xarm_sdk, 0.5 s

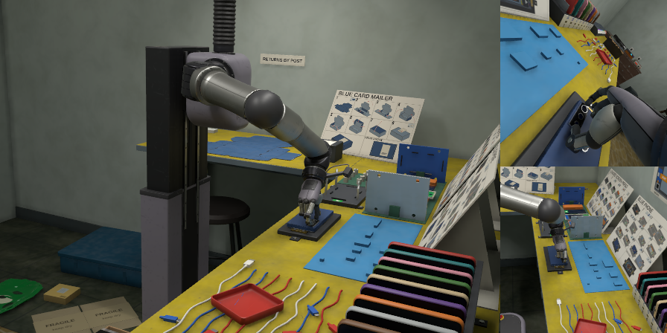R 406 -136 29, 10 -2 -100, 2 -100 2, 27, tips 13 13 91, 13 67 92, 6 37 54, -8 36 48. Base. Camera 831 -1435 515, -42 88 -24, 90 44 4
arm.set_servo_cartesian([406.0, -136.2, 29.2, 178.9, -5.5, 1.1])
arm.set_gripper_position(283)
arm.move_thumb(13.1, 13.0, 90.7)
arm.move_index(13.5, 67.5, 91.6)
arm.move_middle(5.6, 37.4, 54.1)
arm.move_ring(-8.2, 35.7, 48.3)
base.move(0.0, 0.0, 0.0)

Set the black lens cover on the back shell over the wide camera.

arm.set_servo_cartesian([405.7, -135.9, 28.5, 178.8, -6.2, 1.2])
arm.set_gripper_position(323)
arm.move_thumb(12.7, 9.7, 91.3)
arm.move_index(13.3, 71.0, 92.6)
arm.move_middle(5.7, 37.4, 54.0)
arm.move_ring(-8.1, 35.8, 48.2)
